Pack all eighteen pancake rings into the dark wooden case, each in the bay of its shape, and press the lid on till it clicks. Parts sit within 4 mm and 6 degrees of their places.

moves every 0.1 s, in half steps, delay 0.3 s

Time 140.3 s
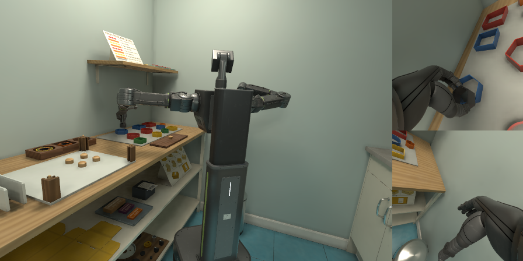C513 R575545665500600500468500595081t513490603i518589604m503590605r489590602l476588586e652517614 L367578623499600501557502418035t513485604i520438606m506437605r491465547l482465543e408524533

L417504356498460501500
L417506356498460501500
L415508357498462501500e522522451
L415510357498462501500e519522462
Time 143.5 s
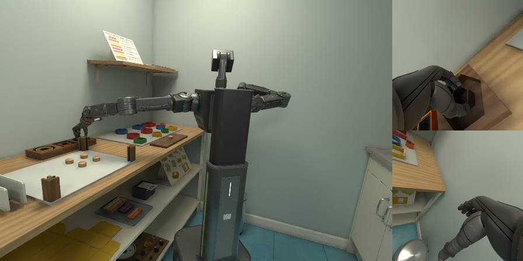C513 R575545665500600500468500595081t513490603i518589604m503590605r489590602l476588586e652516615 L330592561499600500593501464035t513485604i520438606m506437605r491465547l482465543e414532514

Lt498512499i500501500m500501500
Lt499510499i500499500m500501500
Lt499508499i500499500m500499500
Lt500503500m500499500
Lt500498500
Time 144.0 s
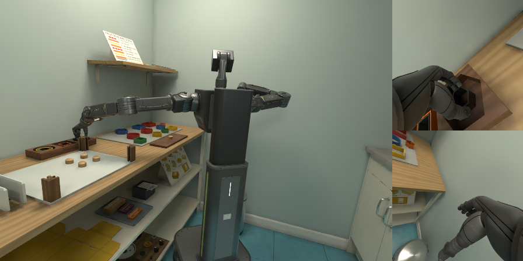C513 R575545665500600500468500595081t513490603i518589604m503590605r489590602l476588586e652516615 L330592561498600500593501464043t511494604i520438606m506438605r492465547l482465543e414532514

Lt500496501
hold
hold
L504486498t501497500i500493500m500493500r500501506l500502505
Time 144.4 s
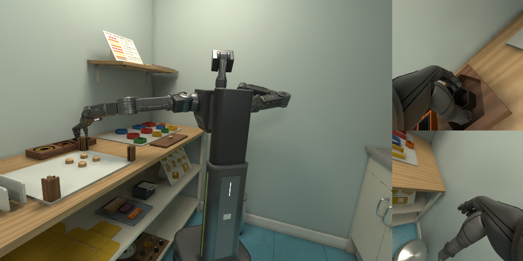C513 R575545665500600500468500595081t513490603i518589604m503590605r489590602l476588586e652516615 L330592561499600500593501464045t511495604i520437606m506437605r492465547l482465543e414532514

L504472498t501503500i500487500m500487500
L502460499t501505500i500487500m500487500
L504456503
L512464519500502500500r500500502l500500501e503504496
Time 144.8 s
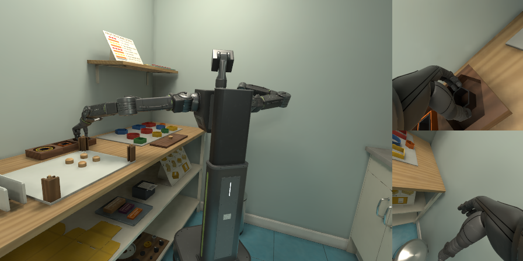C513 R575545665500600500468500595081t513490603i518589604m503590605r489590602l476588586e652516615 L330591561499600500593501464048t512492604i520431606m506432605r492466552l482467546e414533513

L522474540500504500500l500500501
L539482579500508500500r500500502l500500501
L554482612500510500500l500500501
L565484635502514499500l500500502
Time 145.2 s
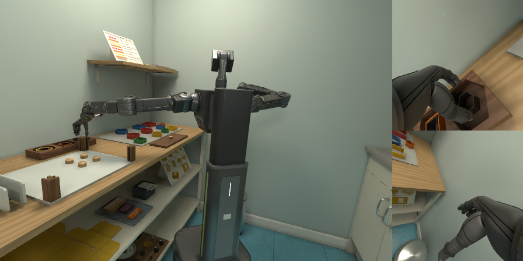C513 R575545665500600500468500595081t513490603i518589604m503590605r489590602l476588586e652516615 L332584565499600500593501463062t512498604i520423606m506423605r492466555l482467548e415533513

L571486641502514499500
L572488643502514499500
L570492644502514499500
L571494646502514499500
